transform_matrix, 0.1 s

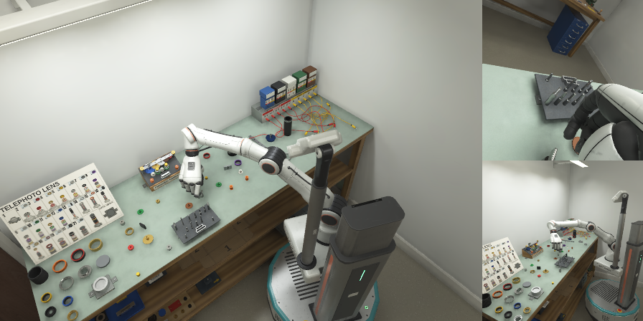R 368 565 870, 0 0 -100, -95 30 0, 26, tips 23 33 154, 24 100 156, 9 61 105, -14 57 94, -30 56 85. Base. Camera -673 519 2110, 69 -12 -72, -23 -97 -7
matrix: -0.301 -0.954 0.001 0.368 -0.954 0.301 -0.002 0.565 0.002 -0.002 -1.000 0.870; gripper: 0.026; thumb: 0.023 0.033 0.154; index: 0.024 0.100 0.156; middle: 0.009 0.061 0.105; ring: -0.014 0.057 0.094; little: -0.030 0.056 0.085
base: 0.000 0.000 0.000

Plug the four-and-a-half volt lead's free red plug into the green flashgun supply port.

matrix: -0.301 -0.954 0.000 0.368 -0.954 0.301 -0.004 0.566 0.004 -0.001 -1.000 0.870; thumb: 0.023 0.034 0.154; index: 0.023 0.099 0.156; middle: 0.009 0.062 0.105; ring: -0.014 0.057 0.093
